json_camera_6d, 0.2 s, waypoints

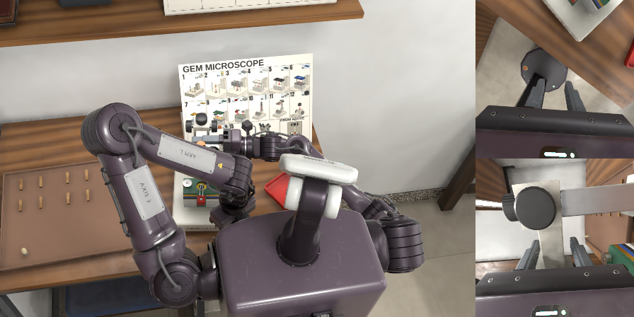R -114 -31 1471, -100 -1 -5, -5 59 81, 52. L -16 182 1376, -5 59 81, 75 -51 42, 34. Base. Camera 1404, 4 -59 -81
{"right": {"position": [-0.114, -0.031, 1.471], "rotation": [-0.020, -0.807, 0.590, -0.045, 0.590, 0.806], "gripper": 0.052}, "left": {"position": [-0.016, 0.182, 1.376], "rotation": [-0.663, -0.622, 0.417, 0.748, -0.514, 0.421], "gripper": 0.034}, "base": [0.000, 0.000, 0.000]}

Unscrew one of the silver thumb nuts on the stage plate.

{"right": {"position": [-0.114, -0.031, 1.470], "rotation": [-0.020, -0.811, 0.585, -0.040, 0.586, 0.810], "gripper": 0.012}, "left": {"position": [-0.016, 0.182, 1.376], "rotation": [-0.662, -0.623, 0.416, 0.748, -0.514, 0.421], "gripper": 0.034}, "base": [0.000, 0.000, 0.000]}
